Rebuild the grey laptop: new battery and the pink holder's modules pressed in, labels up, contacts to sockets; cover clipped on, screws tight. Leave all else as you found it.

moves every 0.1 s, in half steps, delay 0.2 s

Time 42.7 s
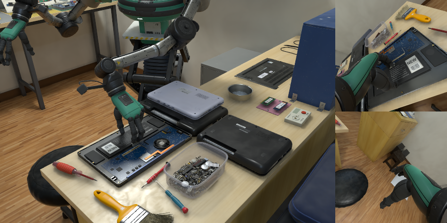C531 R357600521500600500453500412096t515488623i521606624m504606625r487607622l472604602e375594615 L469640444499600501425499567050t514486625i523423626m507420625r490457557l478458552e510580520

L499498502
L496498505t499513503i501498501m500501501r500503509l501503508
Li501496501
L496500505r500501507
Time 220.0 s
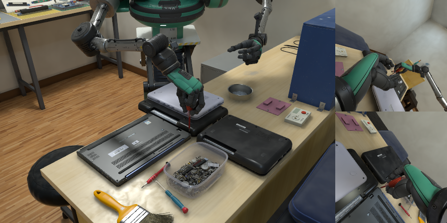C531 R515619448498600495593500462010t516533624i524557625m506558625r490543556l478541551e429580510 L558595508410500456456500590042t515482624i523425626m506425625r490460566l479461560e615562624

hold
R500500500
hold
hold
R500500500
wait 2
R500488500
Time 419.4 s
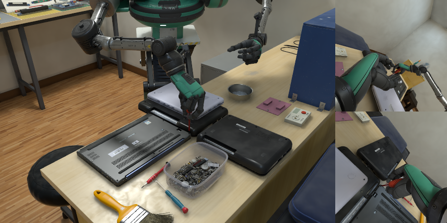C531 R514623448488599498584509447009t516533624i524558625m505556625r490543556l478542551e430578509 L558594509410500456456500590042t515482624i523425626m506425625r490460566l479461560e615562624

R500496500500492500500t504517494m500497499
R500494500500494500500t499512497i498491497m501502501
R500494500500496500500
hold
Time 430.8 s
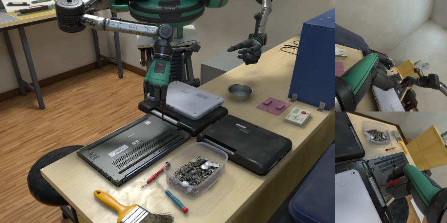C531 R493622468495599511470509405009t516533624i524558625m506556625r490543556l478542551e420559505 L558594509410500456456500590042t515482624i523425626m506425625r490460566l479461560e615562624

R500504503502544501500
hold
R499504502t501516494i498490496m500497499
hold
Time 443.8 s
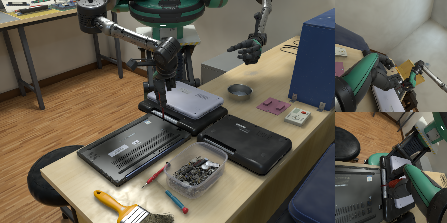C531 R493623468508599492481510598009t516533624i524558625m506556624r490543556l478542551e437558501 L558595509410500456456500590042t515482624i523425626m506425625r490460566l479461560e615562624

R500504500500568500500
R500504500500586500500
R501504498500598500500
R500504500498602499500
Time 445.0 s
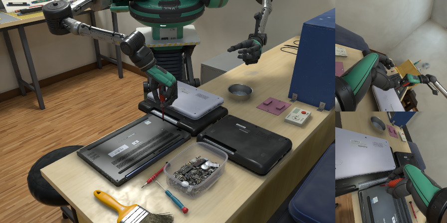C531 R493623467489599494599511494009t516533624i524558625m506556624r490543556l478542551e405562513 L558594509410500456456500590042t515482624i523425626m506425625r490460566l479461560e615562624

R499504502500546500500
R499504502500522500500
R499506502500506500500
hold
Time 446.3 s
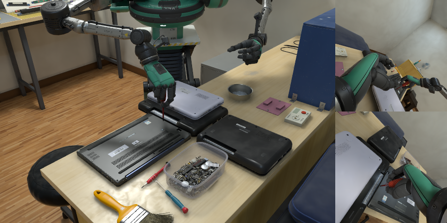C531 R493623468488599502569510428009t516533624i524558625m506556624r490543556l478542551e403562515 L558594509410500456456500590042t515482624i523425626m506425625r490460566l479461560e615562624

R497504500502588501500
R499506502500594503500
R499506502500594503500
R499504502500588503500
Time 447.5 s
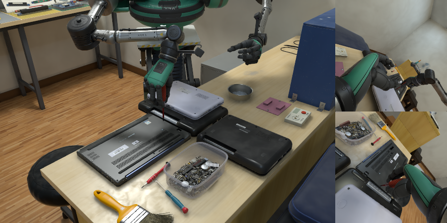C531 R493623468501599512440510420009t516533624i524558625m506556624r490543556l478542551e426574508 L558594509410500456456500590042t515482624i523425626m506425625r490460566l479461560e615562624

R500488500502456501500e467462496
R500496500500416500500e438466509
R502498501500394500500
R500500503501390498500
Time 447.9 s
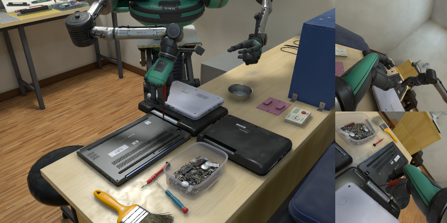C531 R493621468499599512451510413009t516533624i524558625m506556625r490543556l478542551e424569507 L558595508410500456456500590042t515482624i523425626m506425625r490460566l479461560e615562624

R502498501501388498500
R502498501501388498500
R502498501501390498500
R500496500500390497500
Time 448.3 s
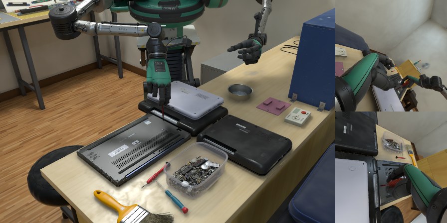C531 R493621468490599509526511404009t516533624i524558625m506556625r490543556l478542551e409565512 L558594509410500456456500590042t515482624i523425626m506425625r490460566l479461560e615562624

R500496497500392497500
R500498497500396497500
R501498498501398498500
R502498501501396498500e531504481
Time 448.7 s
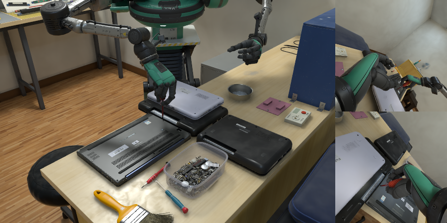C531 R493621468486599500587512451009t515533624i524558625m506556625r490543556l478542551e403562515 L558594509410500456456500590042t515482624i523425626m506425625r490460566l479461560e615562624

R502498501501394498500
R500498500501392498500
R499498502501390498500
R499498502501388498500e575496468
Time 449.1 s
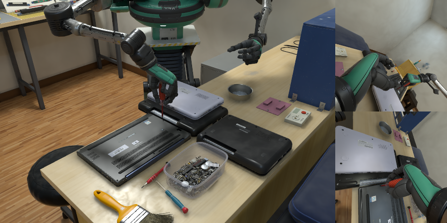C531 R493621468490599491596512523009t515533624i524558625m506556625r490543556l478542551e408563512 L558594508410500456456500590042t515482624i523425626m506425625r490460566l479461560e615562624

R499500502502388501500
R499500502502390501500e582480471
R499502502502390501500
R497500497499390502500
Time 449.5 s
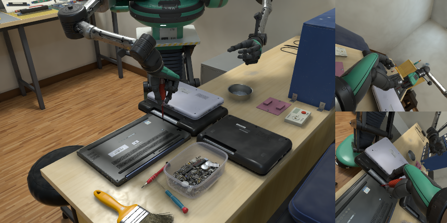C531 R493621468500599487550511586009t515533624i524558625m506556625r490543556l478542551e423563505 L558594508410500456456500590042t515482624i523425626m506425625r490460566l479461560e615562624

R498500499499420502500e550486489
R497498500500464503500
R497498500
hold
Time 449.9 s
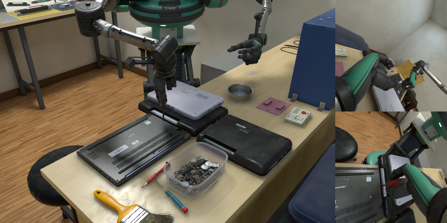C531 R494622468509599491481511598009t515533624i524558625m506556625r490543556l478542551e436560502 L558595508410500456456500590042t515482624i523425626m506425625r490460566l479461560e615562624

hold
R502500501
R503502503
R502504501
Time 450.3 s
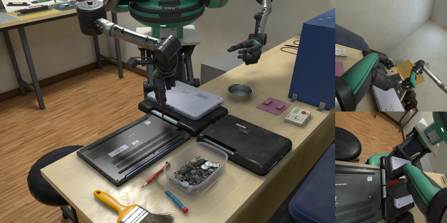C531 R493621468509599491477510597009t515533624i524558625m506556625r490543556l478542551e437559502 L558595508410500456456500590042t515482624i523425626m506425625r490460566l479461560e615562624

R499506502
hold
hold
hold
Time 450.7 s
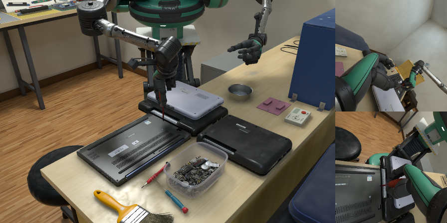C531 R493623468508599492477510597009t515533624i524558625m506556625r490543556l478542551e437560502 L558595508410500456456500590042t515482624i523425626m506425625r490460566l479461560e615562624

R500500500500504500500
R501502498500518500500
R503504500500534500500t503517494i497489496
R503504500500550500500
R503506500498564499500
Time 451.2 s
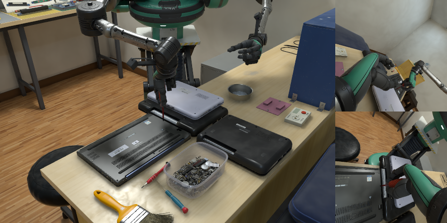C531 R494623468508599491483510598009t515533624i524558625m506556625r490543556l478542551e437560502 L558595509410500456456500590042t515482624i523425626m506425625r490460566l479461560e615562624

R501504498498582499500
R500504500500594500500
R500504500500600500500
R498504499500602500500
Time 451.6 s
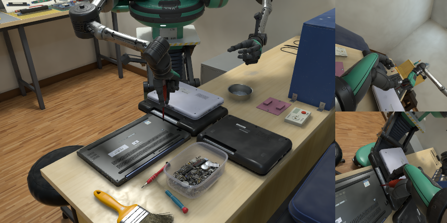C531 R494623468503599488527511596009t516533624i523559625m506556625r490543556l478542551e429563504 L558595509410500456456500590042t515482624i523425626m506425625r490460566l479461560e615562624

R498506499498604499500
R498506499498602499500
R497504500498596499500
R497506500500588500500
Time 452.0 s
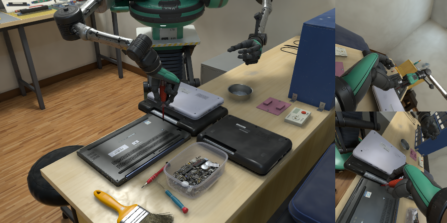C531 R494623468493599488584512552009t516533624i523558625m506556624r490543556l478542551e414565509 L558594509410500456456500590042t515482624i523425626m506425625r490460566l479461560e615562624

R500506500500584500500t501516495i498489496
R500506500500578500500
R499506502500566500500
R499506502500550500500
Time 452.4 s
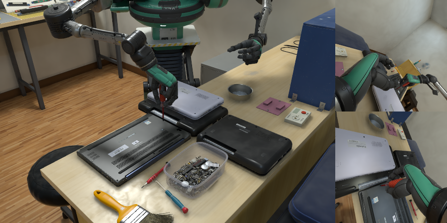C531 R494623467487599494599512490009t516533624i523558625m506556624r490543556l478542551e405565514 L558595509410500456456500590042t515482624i523425626m506425625r490460566l479461560e615562624

R499506502500528500500
hold
hold
hold
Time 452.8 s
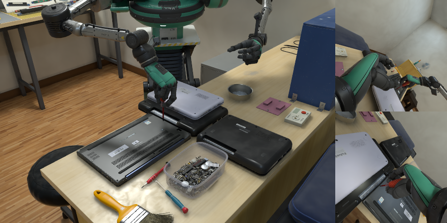C531 R494623468487599499589511455010t515533624i523558625m506556624r490543556l478542551e403565515 L558594509410500456456500590042t515482624i523425626m506425625r490460566l479461560e615562624

R497506500500510500500
R497506500500526500500
R497506500502542501500
R497506500502556501500
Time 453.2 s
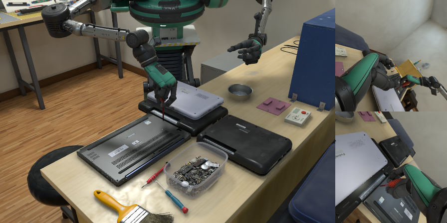C531 R494623468487599499587511452009t515533624i523558625m506556624r490543556l478542551e403565516 L558594509410500456456500590042t515482624i523425626m506425625r490460566l479461560e615562624

R497506500502570501500
R497506500502580501500
R497506500500588503500
R497506500500596503500
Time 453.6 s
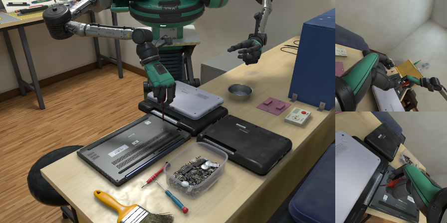C531 R493623468488599505563511423010t515533624i523558625m506556625r490543556l478542551e404567515 L558594509410500456456500590042t515482624i523425626m506425625r490460566l479461560e615562624

R497506500499598502500
R497506500499594502500
R496506502502580501500
R496504502502564501500
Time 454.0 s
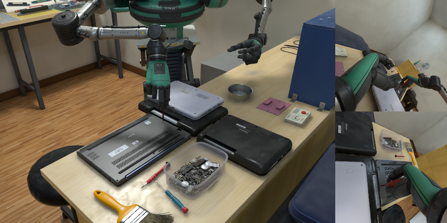C531 R493623468493599511502511401009t515533624i523558625m506556624r490543556l478542551e413571512 L558594509410500456456500590042t515482624i523425626m506425625r490460566l479461560e615562624

R499504502500540503500
R499504502500518503500
hold
hold
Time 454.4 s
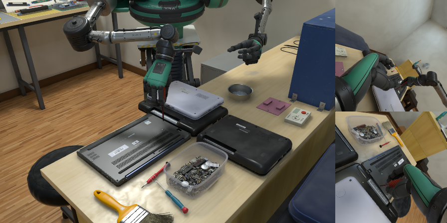C531 R493623468499599513457511410009t515533624i523558625m506556625r490543556l478542551e422575510 L558595508410500456456500590042t515482624i523425626m506425625r490460566l479461560e615562624

R499498502
R500492503502492501500
R502490501502452501500e469480503
R503494500500410500500e439472512
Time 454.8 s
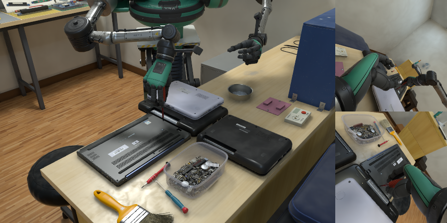C531 R493622468499599513455511411010t515533624i523558625m506556625r490543556l478542551e423576509 L558595508410500456456500590042t515482624i523425626m506425625r490460566l479461560e615562624

R503498500500388500500
R503500503501382498500
R505498504501382498500e440474526
R505498504500382497500
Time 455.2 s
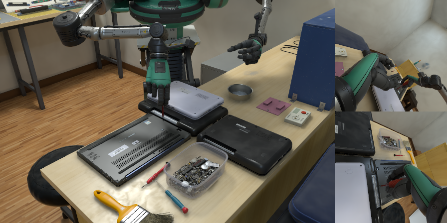C531 R493622468490599511517512402010t515533624i523558625m506556625r490543556l478542551e413571512 L558594509410500456456500590042t515482624i523425626m506425625r490460566l479461560e615562624

R503498503500386497500
R500500503500390497500e485478503
R500498503500392497500
R502496501500394497500
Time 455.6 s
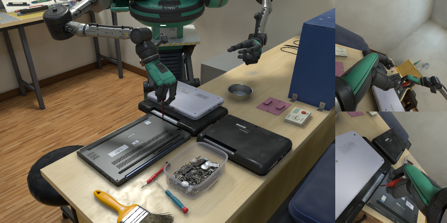C531 R494622468485599501584513447010t515533624i523558625m506556625r490543556l478542551e404567516 L558595509410500456456500590042t515482624i523425626m506425625r490460566l479461560e615562624

R500498503501390498500
R500498503501386498500
R500500503503384497500e562502468
R499500502501382498500
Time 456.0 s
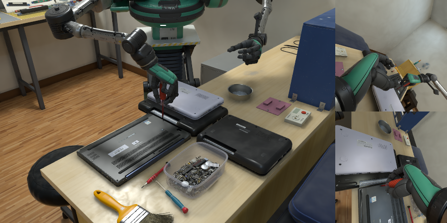C531 R494621468489599490597513523010t515533624i523558625m506556625r490543556l478542551e407565513 L558594508410500456456500590042t515482624i523425626m506425625r490460566l479461560e615562624

R497498500501382498500
R497500503502382501500e583482467
R497500500502382501500
R496500499502382501500
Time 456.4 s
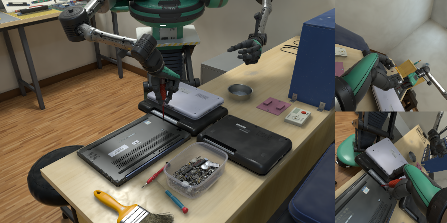C531 R494622468502599487547511588010t515533624i523558625m506556625r490543556l478542551e421566507 L558595508410500456456500590042t515482624i523425626m506425625r490460566l479461560e615562624

R497500500502412501500e556482488
R497500500500458503500
R498498499
hold
